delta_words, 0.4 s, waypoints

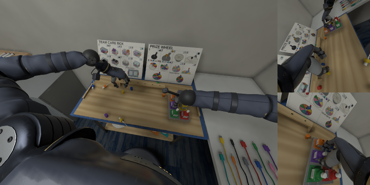R 249 530 327, 0 100 0, 44 0 90, 29, tips 15 25 124, 23 69 126, 7 69 126, -10 41 65, -22 39 58. L -109 432 384, 0 100 0, -98 0 -21, 34, tips 15 -22 124, 23 -71 125, 6 -71 125, -10 -40 66, -21 -40 59. Base. Head 23 53. Camera 625, 0 79 61, 100 0 0

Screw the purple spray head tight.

R right 1 up 1 near 1 ccw 42 open 1t500500500i500500500m500500500r500499501l500500501 L right 0 open 1t500500500r500500499l500500500
